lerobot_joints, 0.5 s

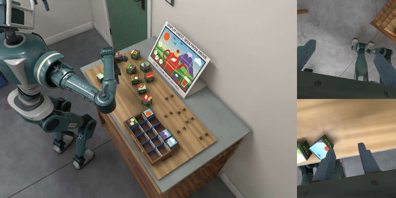R joints 102 92 -100 135 -92 93 61, 296 -359 956, 2 -5 -100, -32 -95 4, 43. L joints -19 129 24 102 126 -83 24, 414 358 1104, 0 0 -100, 0 -100 0, 110. Torso joints 381. Base. Camera -322 -1051 2011, 48 35 -81, 59 -81 0
{"right_j1.pos": 102.2, "right_j2.pos": 92.2, "right_j3.pos": -100.2, "right_j4.pos": 135.2, "right_j5.pos": -91.7, "right_j6.pos": 92.6, "right_j7.pos": 61.3, "right_grip.pos": 39, "left_j1.pos": -19.4, "left_j2.pos": 128.8, "left_j3.pos": 23.7, "left_j4.pos": 101.7, "left_j5.pos": 125.6, "left_j6.pos": -82.6, "left_j7.pos": 24.1, "left_grip.pos": 100, "t1.pos": 380.7, "forward.pos": 0.0, "left.pos": 0.0, "turn_left.pos": 0.0}

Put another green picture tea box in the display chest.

{"right_j1.pos": 102.7, "right_j2.pos": 92.0, "right_j3.pos": -99.3, "right_j4.pos": 135.1, "right_j5.pos": -90.7, "right_j6.pos": 93.7, "right_j7.pos": 61.4, "right_grip.pos": 58, "left_j1.pos": -19.4, "left_j2.pos": 128.8, "left_j3.pos": 23.7, "left_j4.pos": 101.7, "left_j5.pos": 125.6, "left_j6.pos": -82.6, "left_j7.pos": 24.1, "left_grip.pos": 100, "t1.pos": 380.8, "forward.pos": 0.0, "left.pos": -0.2, "turn_left.pos": 0.0}
